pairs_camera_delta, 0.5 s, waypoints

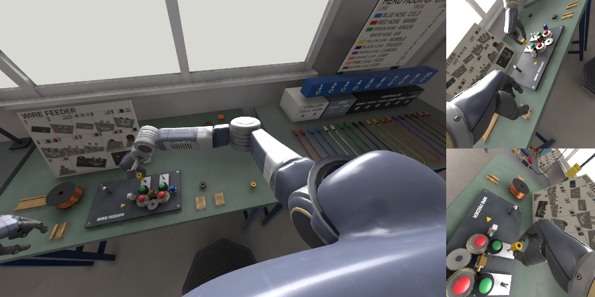R -346 110 616, 0 62 78, -100 -4 3, 6, tips 15 32 124, 16 60 125, 7 45 62, -10 43 56, -22 41 51. L -554 263 435, 1 61 79, -43 72 -55, 17, tips 15 -24 125, 16 -69 126, 7 -43 74, -10 -41 66, -22 -39 59. Base. Head -26 52. Camera 636, 0 -62 -78

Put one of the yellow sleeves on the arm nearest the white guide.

R: position x=+1 y=+5 z=+10 rotation rx=+0.0 ry=+0.0 rz=+0.1 grip=-6 thumb thumb_x=+1 thumb_y=+10 thumb_z=-3 index index_x=+2 index_y=-11 index_z=-4 middle middle_x=+0 middle_y=+0 middle_z=+0 ring ring_x=+0 ring_y=+0 ring_z=+0 little little_x=+1 little_y=-1 little_z=+0 | L: position x=+0 y=+0 z=+0 rotation rx=-0.1 ry=-0.1 rz=+0.0 grip=-1 thumb thumb_x=+0 thumb_y=+0 thumb_z=+0 index index_x=+0 index_y=+0 index_z=+0 middle middle_x=+0 middle_y=+0 middle_z=+0 ring ring_x=+0 ring_y=+0 ring_z=+0 little little_x=+0 little_y=+0 little_z=+0 | base forward=+0 left=+0 turn_left=+0.0 | head pan=+0.1 tilt=+0.0
